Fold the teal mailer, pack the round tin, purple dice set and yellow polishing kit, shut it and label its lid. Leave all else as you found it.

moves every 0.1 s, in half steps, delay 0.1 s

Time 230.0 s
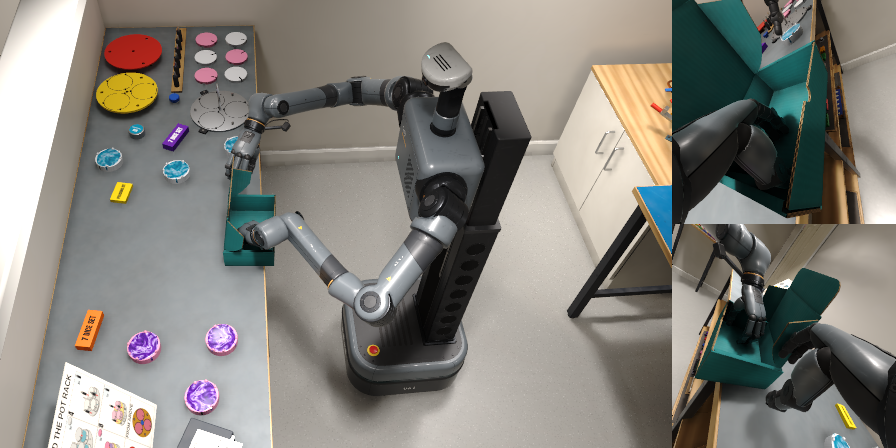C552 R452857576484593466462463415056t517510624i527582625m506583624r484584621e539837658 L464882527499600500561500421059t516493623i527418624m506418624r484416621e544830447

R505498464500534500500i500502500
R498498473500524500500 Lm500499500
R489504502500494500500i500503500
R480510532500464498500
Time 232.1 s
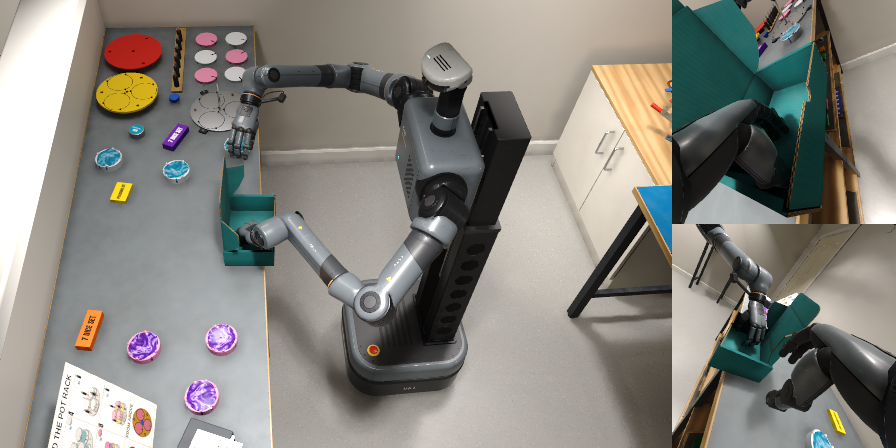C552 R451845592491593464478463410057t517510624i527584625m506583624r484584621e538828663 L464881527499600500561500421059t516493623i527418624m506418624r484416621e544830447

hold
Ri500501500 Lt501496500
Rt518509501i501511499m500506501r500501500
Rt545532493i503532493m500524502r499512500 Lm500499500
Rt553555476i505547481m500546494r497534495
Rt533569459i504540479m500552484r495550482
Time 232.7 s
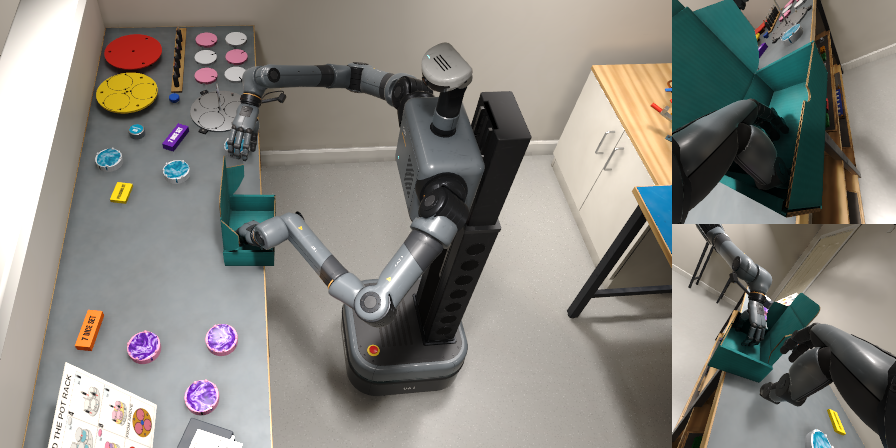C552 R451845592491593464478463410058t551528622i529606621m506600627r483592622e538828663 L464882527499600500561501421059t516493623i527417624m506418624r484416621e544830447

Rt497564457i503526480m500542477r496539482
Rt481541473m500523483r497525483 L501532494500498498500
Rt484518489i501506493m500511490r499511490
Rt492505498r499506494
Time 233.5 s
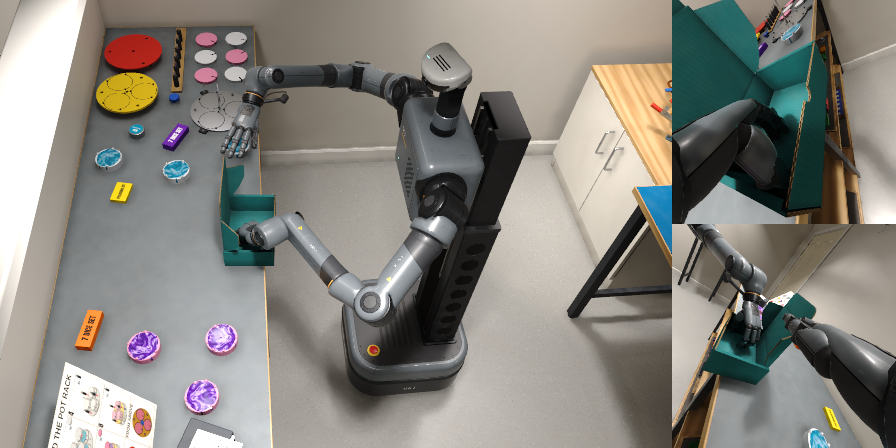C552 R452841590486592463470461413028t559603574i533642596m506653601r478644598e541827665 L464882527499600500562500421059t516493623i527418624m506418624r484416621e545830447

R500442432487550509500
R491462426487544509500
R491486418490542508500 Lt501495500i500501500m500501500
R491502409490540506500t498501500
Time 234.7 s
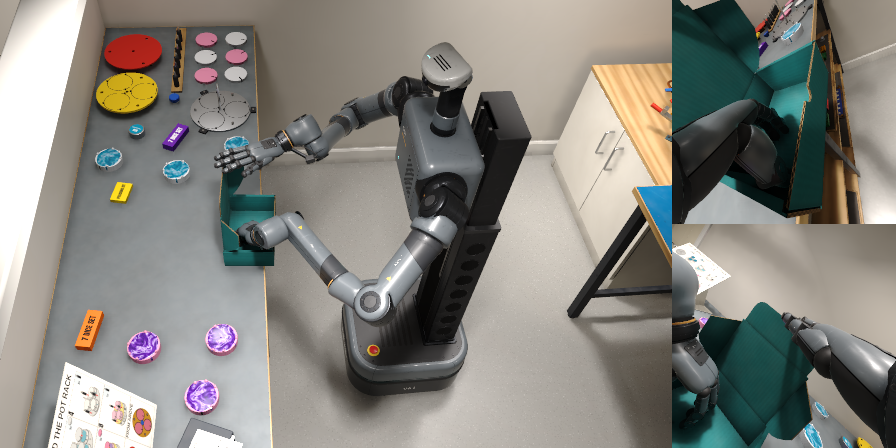C552 R457834553450582473427443462029t561602574i533642596m506653601r478644597e539850644 L464881527499600500562500422059t516493623i527418624m506418624r484416621e544830447

R523516499t497501500 Lt501495500
R525520500 Lt501494500
R527526500
R527536500501500494500m500498502 Lt501495500
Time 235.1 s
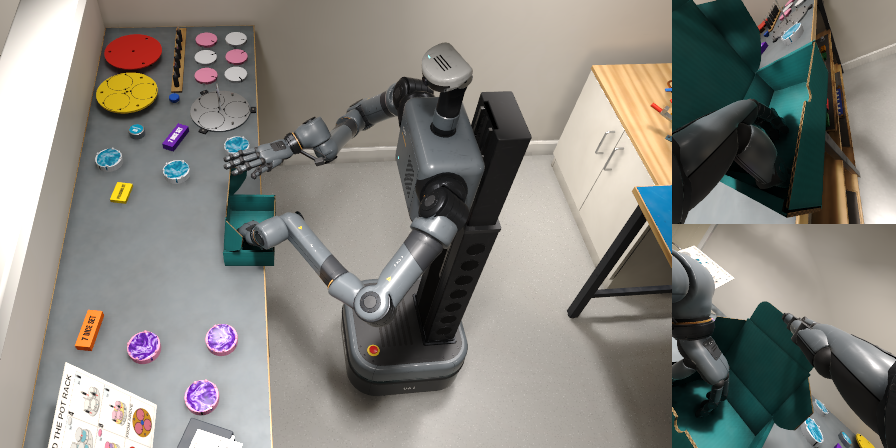C552 R463836553449582473428443462030t559602574i533642596m506655599r478646595e544852645 L464881526499600500562500422059t516493623i527418624m506417624r484416621e544830447

R527544500504500493500m500497503
R523552499505500489500m500495505r500497504 Lt500496500
R518560500506500485500m500495505 Li500501500
R514566501507500481500t499501500m500494507r501494509 Lt501497500
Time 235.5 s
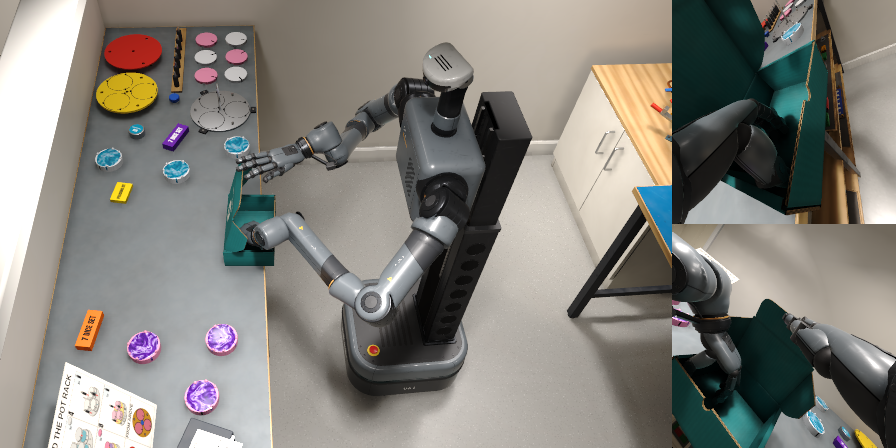C552 R471840553448581474428442461031t558603574i533642596m506659593r477650589e551855646 L464881526499600500562500422059t516492623i527417625m506417624r484416621e544830447

R503570503510500476500t501500500m500492510r501492512 Lt501498501i500501500
R489560502510500476500t500500501m500492510r501492511
R475540500507500479500m500494507r501491511
R467522498t499500500m500496506r501492509
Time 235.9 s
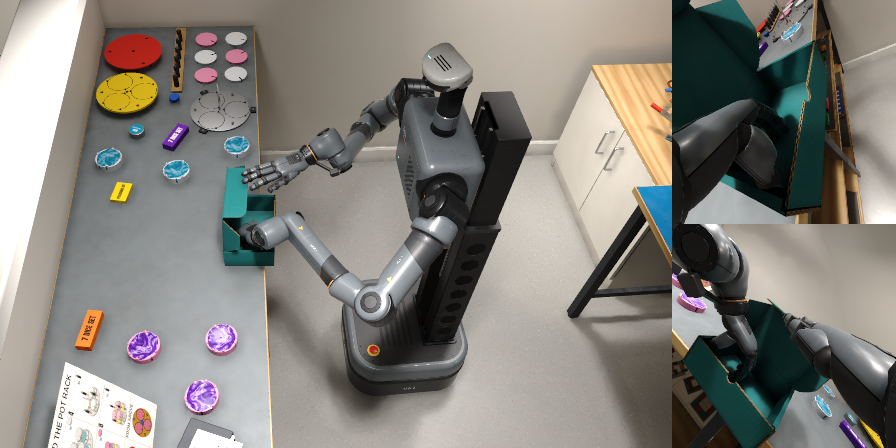C552 R474851554457588478423452459029t559603574i533642596m506653600r478646596e553855647 L464881526499600500562500422059t516493623i527418624m506417624r484416621e544830447

R476490496499500498500t501500500m500496505r501492508
R491458496494500507500t499500500m500496505r501495505 Lt501496500
R493434496493500513500m500501499r500498501
R489428495493500513500m500504496e476490498
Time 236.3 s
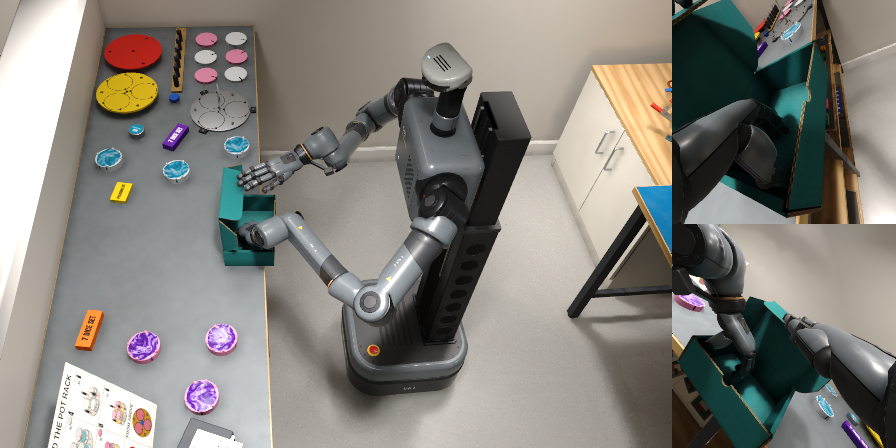C552 R471845554455586476424449460026t558603574i533642596m506648606r479639603e550855646 L464881526499600500562500421059t516493623i527418624m506417624r484416621e544830447

R489452495r500502497
R492484498498500501500r499505495
Rt501500500m500501499 Lt501497501
R494504499500500500500r500503497
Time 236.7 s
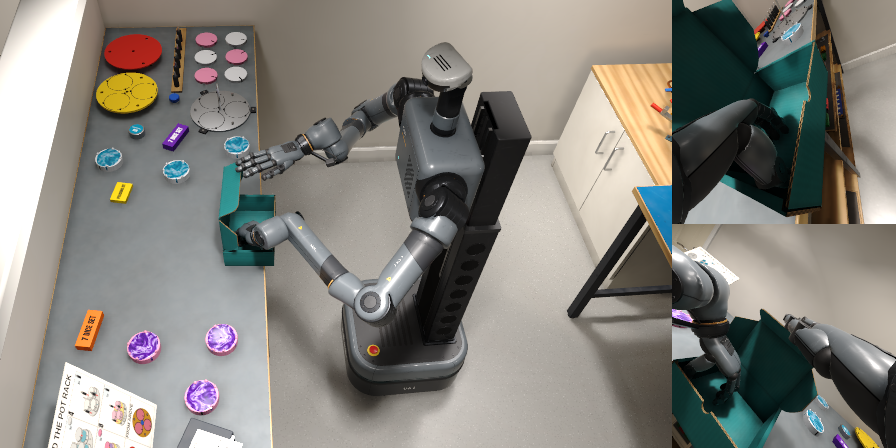C552 R470837553451583474427444461028t557603574i533642596m506652602r478641600e548853646 L464882526499600500562500421059t516493623i527418624m506417624r484416621e544830447

L501530494
L501514494i500499500
L501494494502498500500t501498500i500498500m500499500r500499500
L497484503503486505500t501500500m500499500
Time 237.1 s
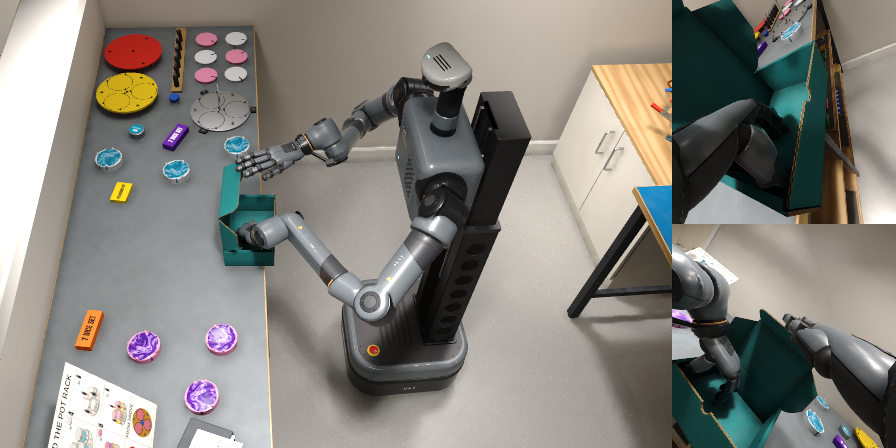C552 R470837553450583474427444461029t559603574i533642596m506653601r478644597e548853646 L464881526500600499562500422058t516491624i527417624m506417624r484416621e545830447

L493480513506474508500
L493488521506466510500
L490496524505460512500
L488500524507458512500
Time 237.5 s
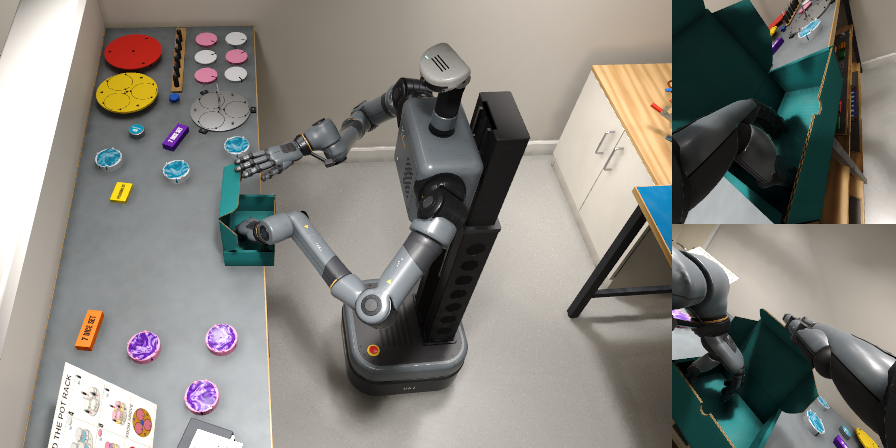C552 R470837553451583474427444461029t559603574i533642596m506653601r478644597e548853646 L462878528495600502574505433059t517491624i527416624m506416624r484415621e546833448

L488500524507460512500
L488500524505460514500
L488500524505458514500
L488502524505458512500
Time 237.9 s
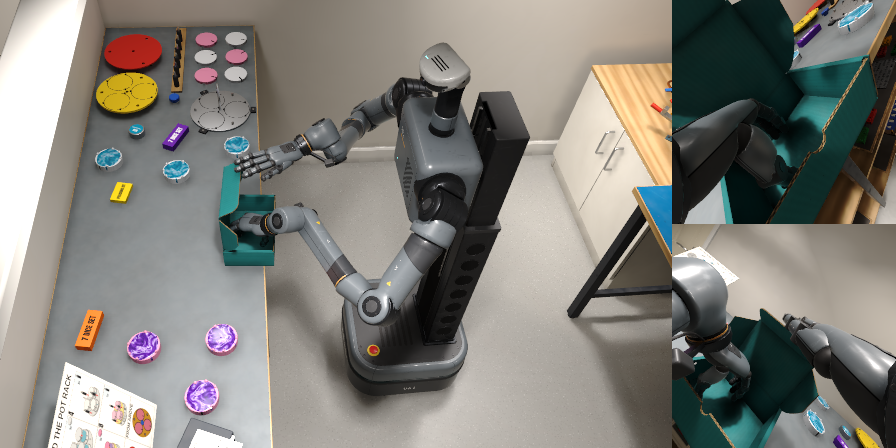C552 R470837553451583474427444461029t559603574i533642596m506653601r478644597e548853646 L459878534486599504590515459059t517491624i527416624m506416624r484415621e549844456

L486502523505462512500
L477502517504472509500e491520539
R500500500 L467502509503482505500
L457500500501492502500
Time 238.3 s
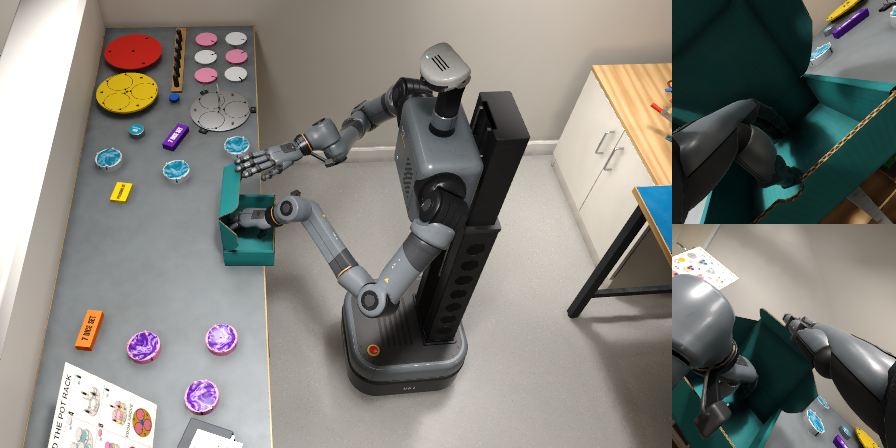C552 R470837553451583474427444461029t559603574i533642596m506653601r478644597e548853646 L456878539477597503596523486059t517491624i527416624m506416624r484415621e549851466

L454500495
L448500494
L446500495
L438498493
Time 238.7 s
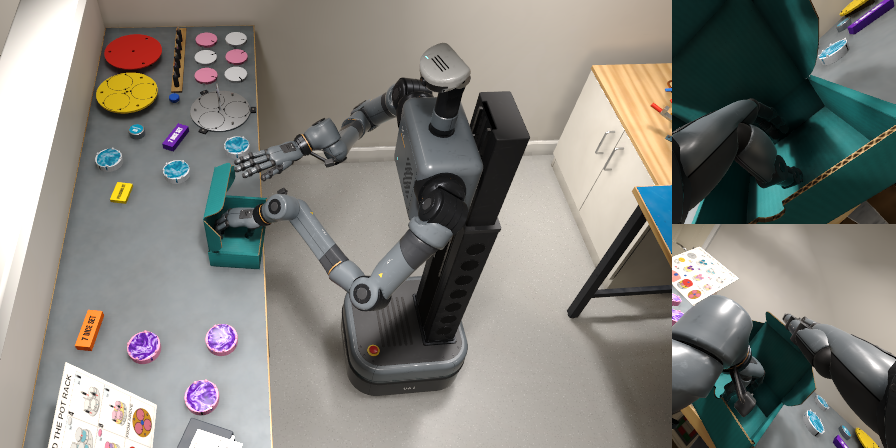C552 R470837553451583474427444461029t559603574i533642596m506653601r478644597e547853646 L446878538476597503596524489059t517491624i527416624m506416624r484415621e544850470

L430498491
L424498492e457470527
L424500492e456468529
L426500492e459468533
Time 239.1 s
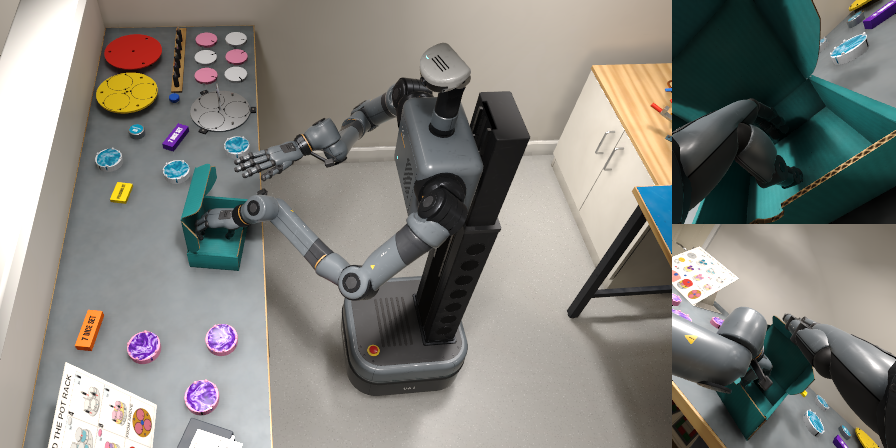C552 R470837553451583474427444461029t559603574i533642596m506653601r478644597e548853646 L430878537476597503596524489059t517491624i527416624m506416624r484415621e535845475

L428500493e460468538
L426498492e461462544
L432498494
L480492497
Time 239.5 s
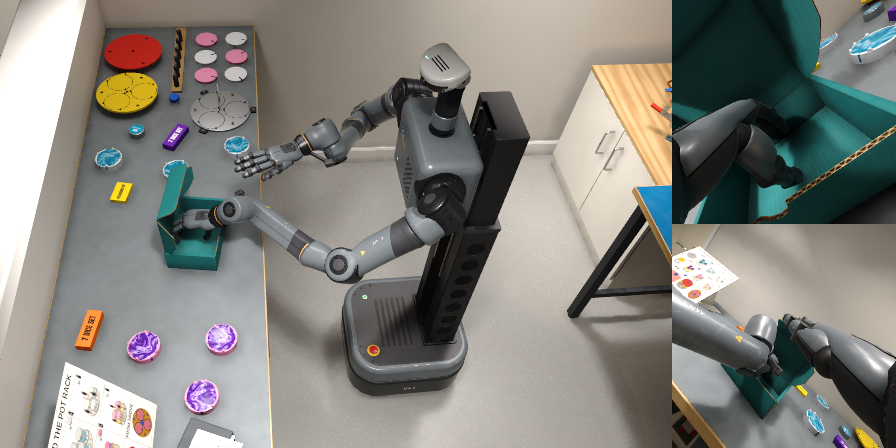C552 R470837553451583474427444461029t559603574i533642596m506653601r478644597e548853646 L412878535476597503596524489059t517491624i527416624m506416624r484415621e524835487

L535484500
L542486498
L519492498
hold
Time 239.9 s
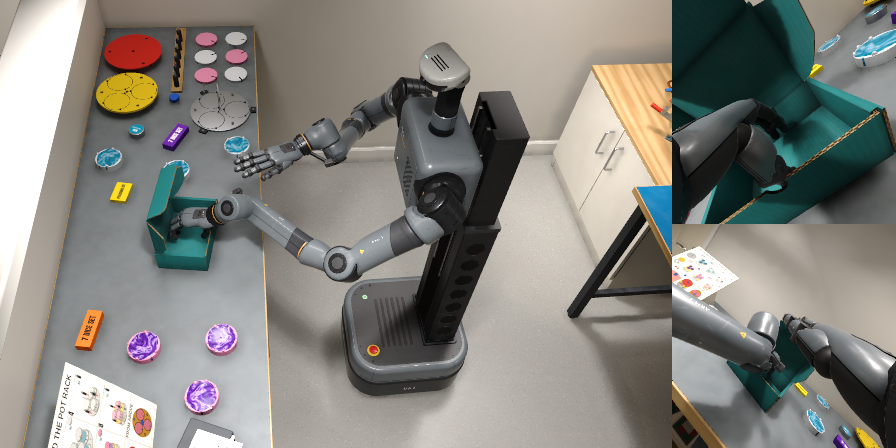C552 R470837553451583474427444461029t559603574i533642596m506653601r478644597e548853646 L416875535475597503596525489059t517491624i527416624m506416624r484415621e527837482

hold
hold
hold
R486504542503500495500 L506452491
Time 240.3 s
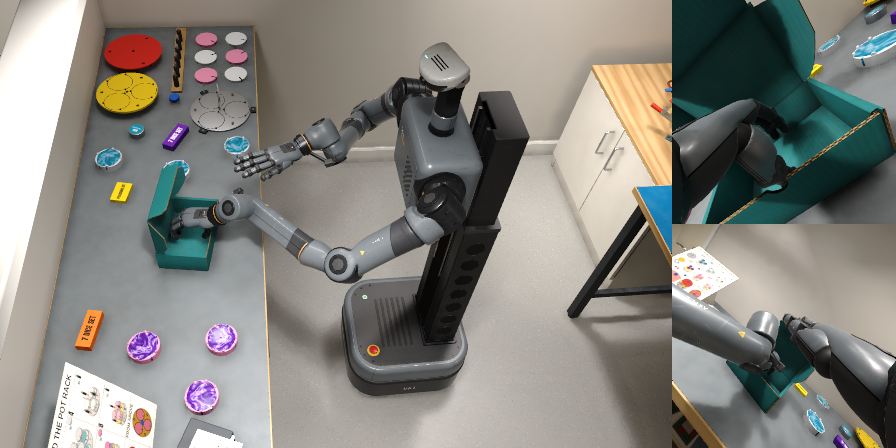C552 R470837553451583474427444461029t559603574i533642596m506653601r478644597e548853646 L415876535476597502596524489059t517491624i527416624m506416624r484415621e527837482

R467510587507500487500 L513410480500502502500
R460510606508500483500 L529402464e509480438
R460510606508502483500 L548414448501504502500
R462510600510502484500 L557422433
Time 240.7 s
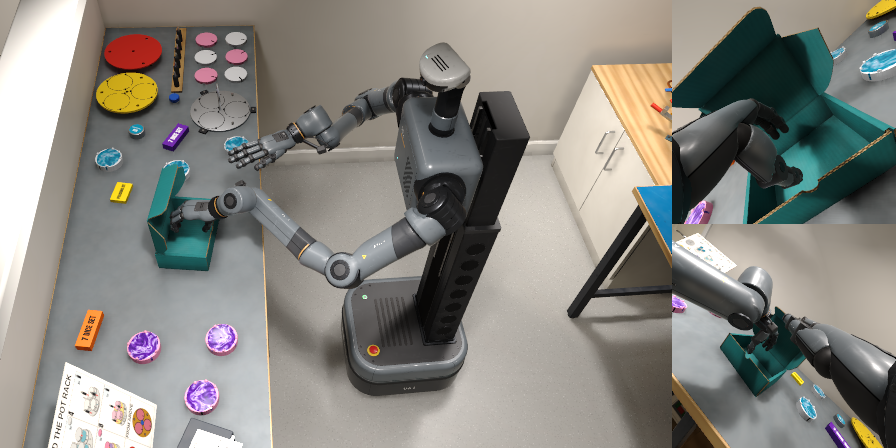C552 R464839568458588477422452459029t559603574i533642596m506653601r478644597e551846656 L419861531474597503596526488059t517491624i527416624m506416624r484415621e528835475

R460510597510502484500 L560424428500504500500
R459512601510502484500 L561424432500504502500
R462510598508500485500 L561424434500504502500
R477506560504500491500 L561424434500504500500
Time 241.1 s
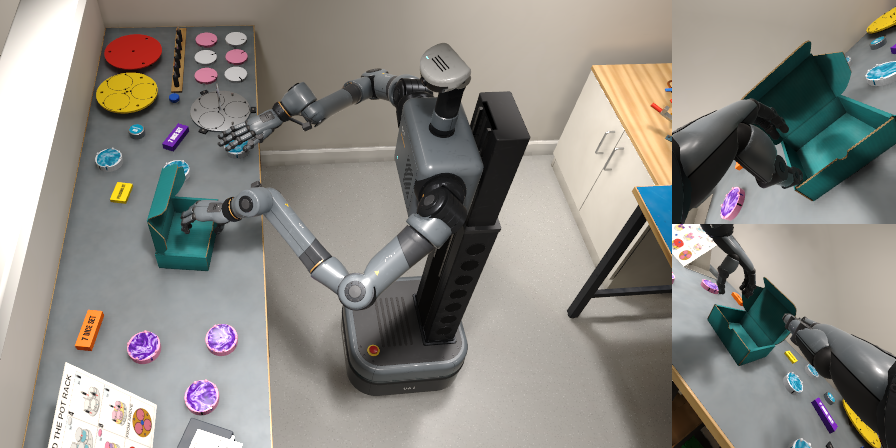C552 R456841591468594484417465457029t559603574i533642596m506653601r478644597e554834667 L431844516473596504595528486059t517491624i527416624m506416624r484415621e536833458

R493502519 L561424434500504500500e544468435
L562424431500504502500e545466439
L562424431500504500500
L561424434500504500500
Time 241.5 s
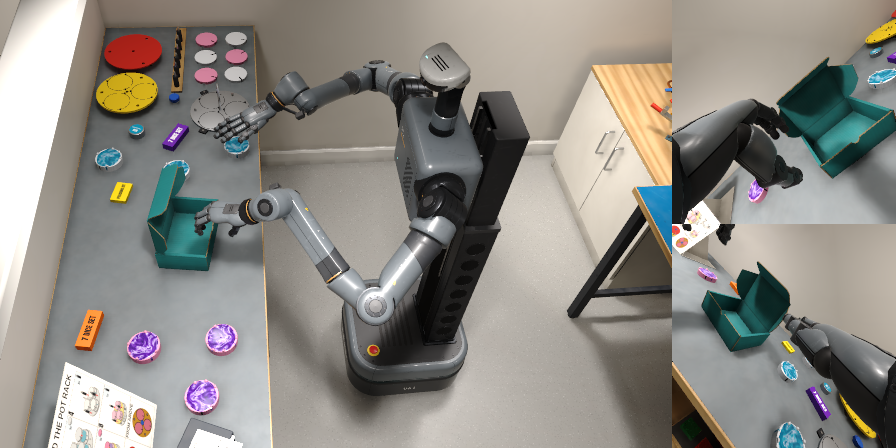C552 R453842599472595486415469457029t559603574i533642596m506653601r478644597e555830670 L444828502471596505594529483059t517491624i527416624m506416624r484415621e546827445

L561424436500504500500
L561424434500504502500
L563424433500504502500
L564428431500504500500
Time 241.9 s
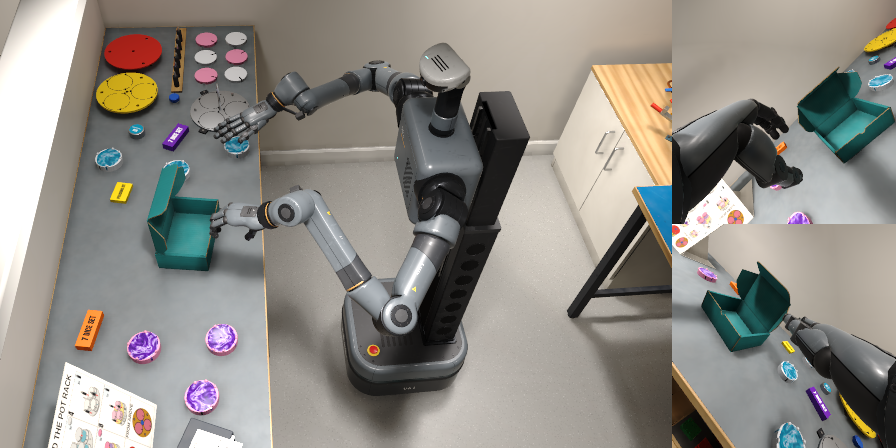C552 R453842598472595486415469457029t559603574i533642596m506653601r478644597e554830670 L459809486470595506593531480059t517491624i527416624m506416624r484415621e560819433

L561434436500504500500
L538460462
L513486487
L499498498
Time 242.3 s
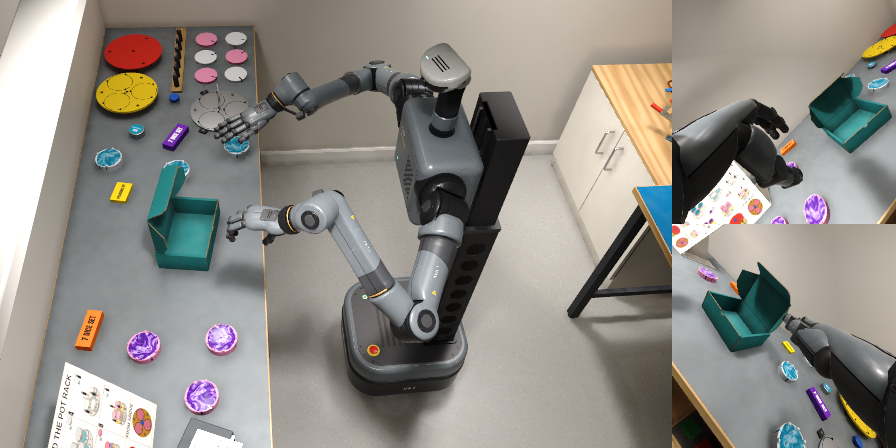C552 R453842598472595486415469457029t559603574i533642596m506653601r478644597e554830670 L469798475469595507592532478059t517491624i527416624m506416624r484415621e566817430

hold
hold
hold
R504498501
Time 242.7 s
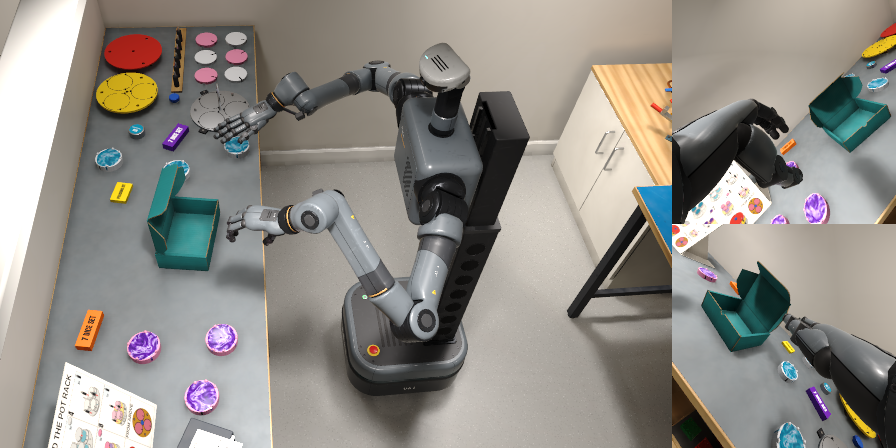C552 R453842598472595486415469457029t559603574i533642596m506653601r478644597e554830670 L468798475470595507592531478059t517491624i527416624m506416624r484415621e566816430

R506498501 L500500498
R504498501
R502498500
hold
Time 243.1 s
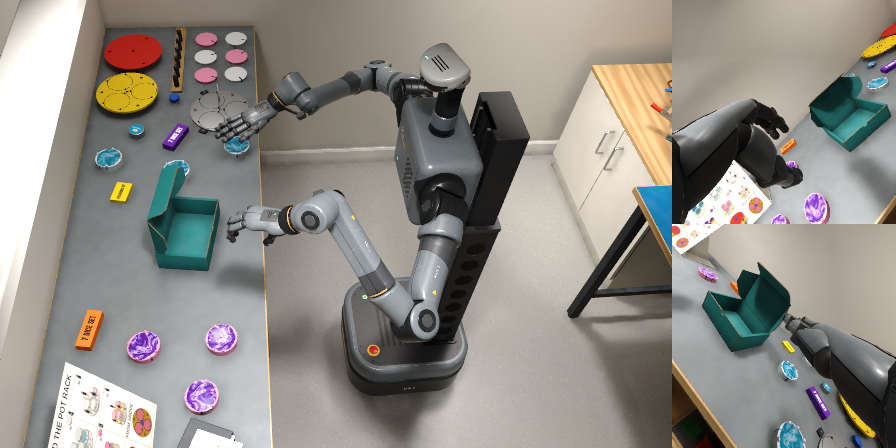C552 R454842599472595486415469457029t559603574i533642596m506653601r478644597e555830670 L469798475470595507592531478059t517491624i527416624m506416624r484415621e566816430

hold
hold
B507500494
B519500484
B533499471
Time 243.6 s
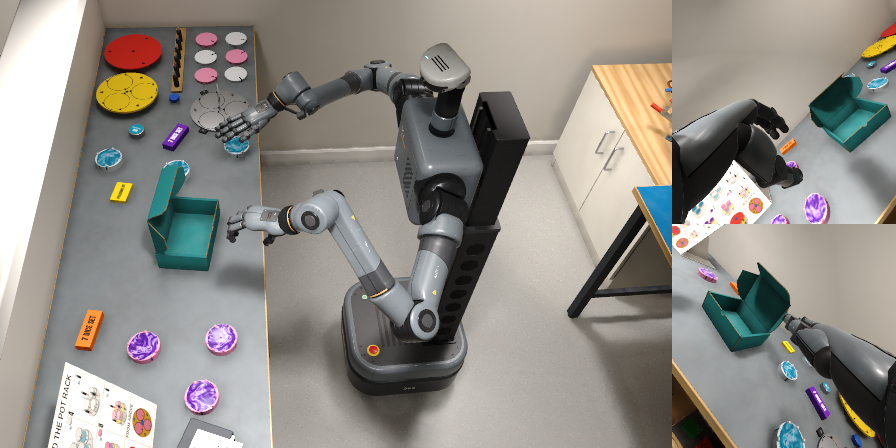C552 R453841599472595486415469457029t559603574i533642596m506653601r478644597e555830670 L468798475469595507592531478059t517491624i527416624m506416624r484415621e565816430

R489506502 L485506503 B545498460
R491506504 B555498454
B559497452
L499500504 B559497452
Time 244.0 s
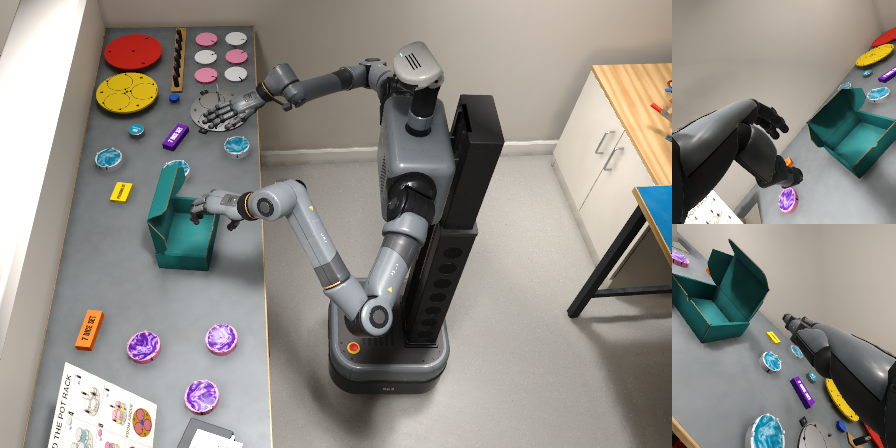C552 R440842613471595489411469466029t559603574i533642596m506653601r478644597e549830673 L441798489470595510589531468059t517491624i527416624m506416624r484415621e533816433

B556497454
B549498462
L504498499 B538499470
B525499481
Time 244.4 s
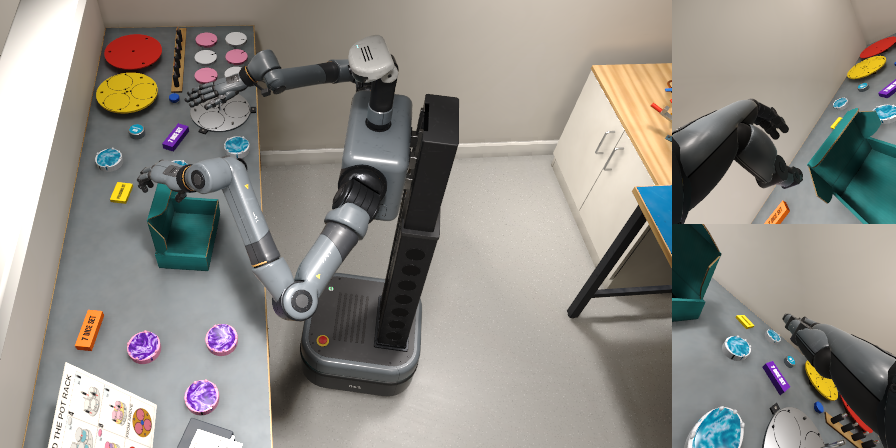C552 R425842634470595493407469479029t559603574i533642596m506653601r478644597e542830678 L409798511473595514584531456059t517491624i527416624m506416624r484415621e492816443

B511500492
R507494496 L512494495 B502500508
B499500527
R501498496 L503498495 B499500545
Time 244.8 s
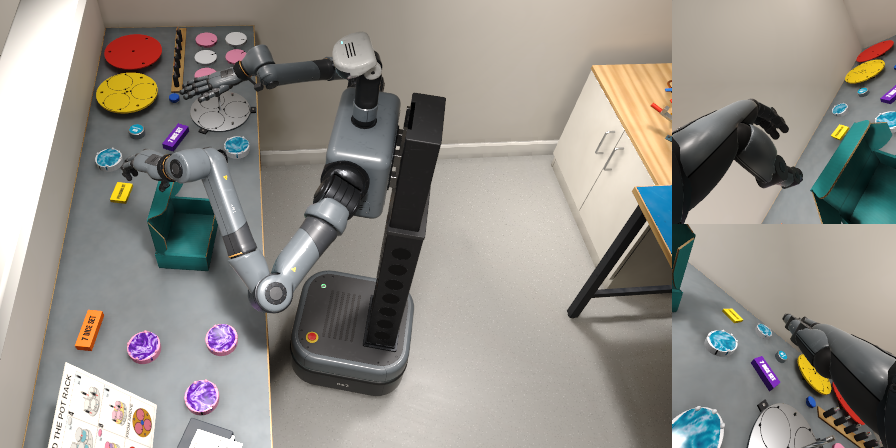C552 R421842638469595494407469481029t559603574i533642596m506653601r478644597e536830679 L402798515473595515583531454059t517491624i527416624m506416624r484415621e485816444

R495502495 B500500557
L495504495 B500500561
B500500558
B500500547
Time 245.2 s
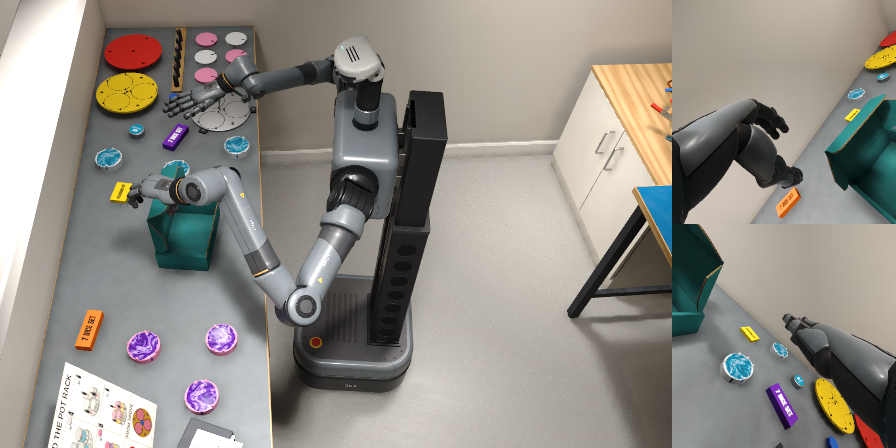C552 R408842614471595489411469466029t559603574i533642596m506653601r478644597e514830674 L411798490471595510590531469059t517491624i527416624m506416624r484415621e506817434

B500500530
R501500504
L496500507
hold
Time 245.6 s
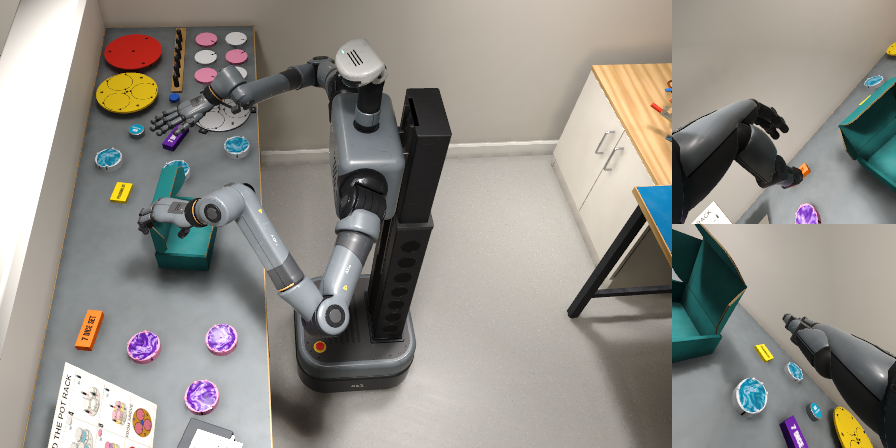C552 R405842603472595487414469459029t559603574i533642596m506653601r478644597e508830672 L417798478470595508592531476059t517491624i527416624m506416624r484415621e514817432

hold
hold
hold
R500500500 L500500498
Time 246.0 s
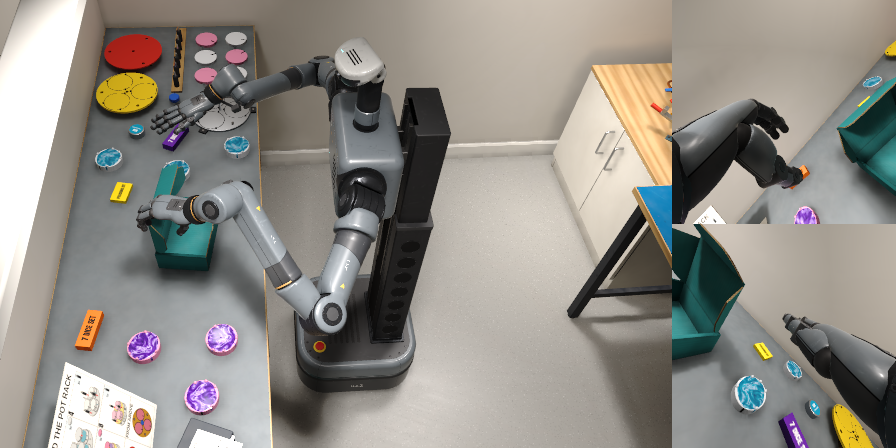C552 R405842604472595487414469459029t559603574i533642596m506653601r478644597e509830672 L416798480470595508592531475059t517491624i527416624m506416624r484415621e512816432

hold
hold
hold
hold
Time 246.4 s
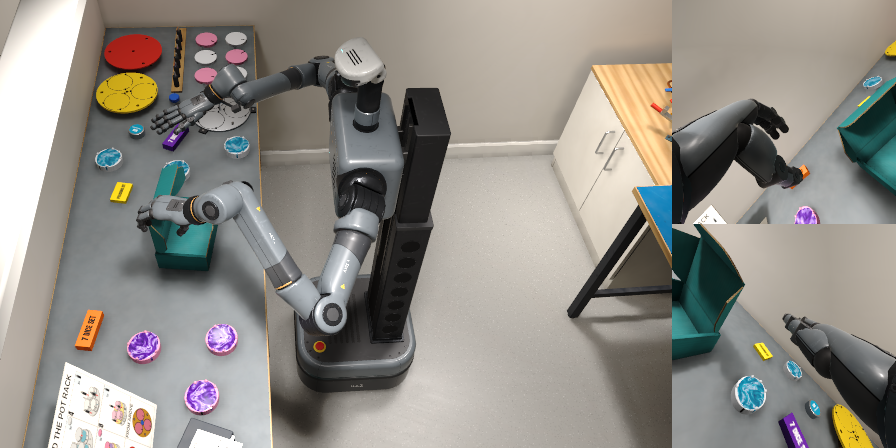C552 R405842604472595487414469459029t559603574i533642596m506653601r478644597e509830672 L416798480470595508592531476059t517491624i527416624m506416624r484415621e513816432

Rt514490505i500498502m500498501
Rt528457522i499494506m500494504r500498502
Rt514419537i499490508m500489504r501495504
Rt472393535i499490507m500485503r501489506
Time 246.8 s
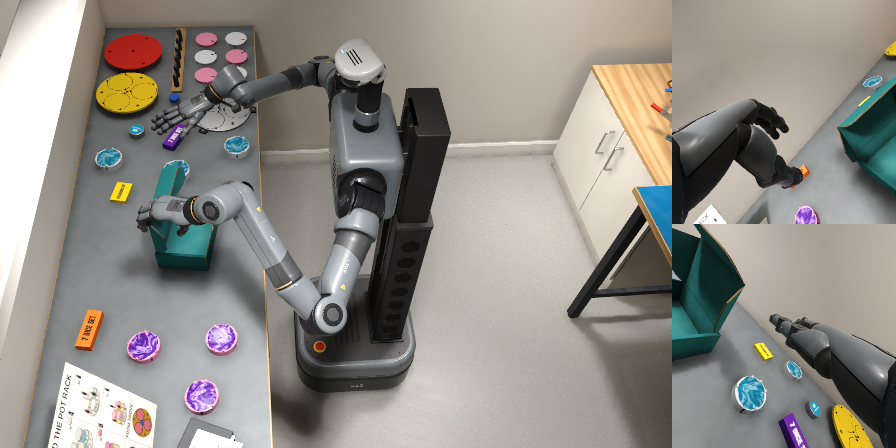C552 R405842604472595487414469459048t580579587i533638600m506648605r478643598e509830672 L416798480470595508592531476059t517491624i527416624m506416624r484415621e513816432

Rt436401512m500486501r501489504
Rt447439496i500497502
Rt468471489m500496501r500498500
Rt488489493
